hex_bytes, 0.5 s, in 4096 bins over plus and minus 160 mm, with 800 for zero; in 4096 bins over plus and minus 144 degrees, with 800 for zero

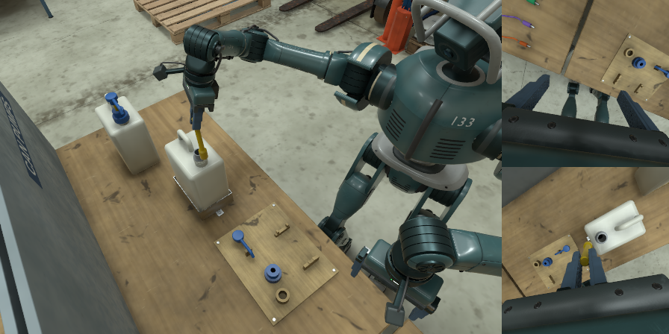R -168 559 590, -24 97 -10, -35 1 93, 12. L 222 638 193, 0 100 0, -74 0 67, 110. Base. Camera 1718, -4 78 62, 100 5 0

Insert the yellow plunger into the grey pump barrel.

86B9F381F7FD8007FFFF8800800800800800800000800800800
